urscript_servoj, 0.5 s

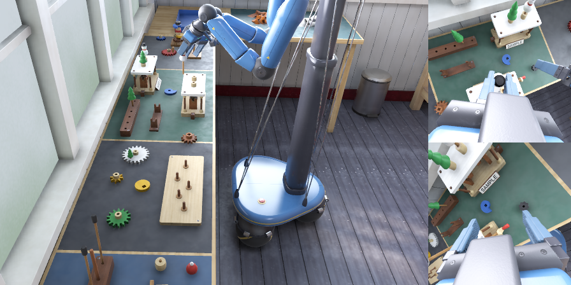R joints -8 -6 122 0 -87 39, 489 -158 995, 50 7 -87, -44 -84 -31, 94. L joints -21 9 124 5 -100 -7, 516 32 1092, 47 -27 -84, -50 -87 -1, 23. Torso joints 778. Base. Camera 398 1642 1774, -2 -80 -59, -100 0 3
servoj([-0.1416, -0.0963, 2.1380, -0.0037, -1.5186, 0.6880]) # right
rq_move(0) # right
servoj([-0.3581, 0.1612, 2.1597, 0.0864, -1.7507, -0.1264]) # left
rq_move(192) # left
set_torso([0.778])
set_base([0.000, 0.000, 0.0000])

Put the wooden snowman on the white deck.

servoj([-0.1415, -0.0955, 2.1365, -0.0038, -1.5181, 0.6880]) # right
servoj([-0.4395, 0.0615, 2.2825, 0.0454, -1.7745, -0.0643]) # left
rq_move(201) # left
set_base([0.000, 0.000, -0.0005])
